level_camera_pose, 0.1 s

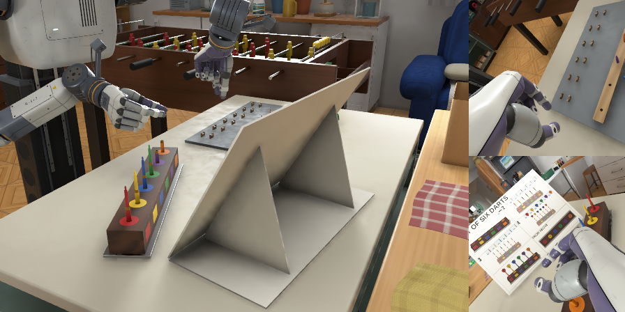R -164 295 936, 96 28 4, 4 0 -100, 8, tips 15 30 125, 16 63 125, 6 43 74, -10 40 66, -22 39 59. L -37 287 1071, 0 100 0, 40 0 -92, 11, tips 15 -29 124, 15 -65 125, 6 -43 74, -10 -40 66, -21 -39 59. Base. Camera 448, 0 40 92, 100 0 0
R459574484596528504504500400008t500500500i500500500m500500500r500500500l500500500 L491572518500600500540500408011t500500500i500500500m500500500r500500500l500500500 B500500500

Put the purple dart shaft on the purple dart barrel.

R454581477596528499499500400008t500499500i499500501 L494574521500600500555500417010t500501500l500500499
